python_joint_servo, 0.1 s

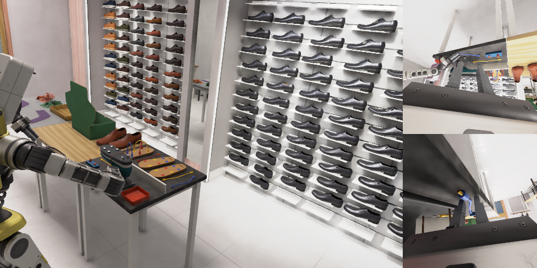R joints 49 48 -74 88 82 -31 -25, 522 -147 16, 42 57 -71, -81 59 1, 19. L joints 63 77 -51 126 101 -67 -13, 397 205 265, 31 -53 -79, 87 50 0, 29. Torso joints 433. Base. Camera -721 -1109 944, 89 29 -36, 34 -94 10
right.servo_j([0.854, 0.835, -1.292, 1.542, 1.429, -0.545, -0.442])
right.gripper.move(0.019)
left.servo_j([1.103, 1.342, -0.893, 2.199, 1.766, -1.162, -0.235])
left.gripper.move(0.029)
torso.move(0.433)
base.move(0.000, 0.000, 0.000)

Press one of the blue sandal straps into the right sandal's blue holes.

right.servo_j([0.853, 0.835, -1.293, 1.542, 1.427, -0.544, -0.440])
